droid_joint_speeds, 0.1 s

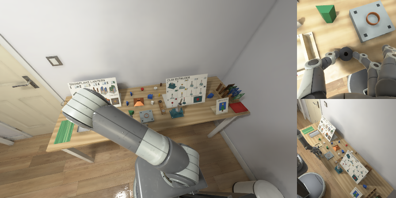R joints -59 53 -16 132 -130 26 -79, 454 172 806, 50 -22 -84, -41 -91 0, 38, tips 0 -34 176, 30 109 169, 0 28 178, -30 110 168. Torso joints 833. Camera 15 140 1697, 62 -14 -77, -22 -98 0

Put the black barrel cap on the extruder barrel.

[-0.17, -0.32, -0.32, 0.20, 0.09, -0.27, -0.05, 0.84, 0.000, 0.000, 0.000, 0.000, -0.025, 0.015, 0.000, 0.000, 0.000, 0.000, -0.021, 0.013, 0.000]
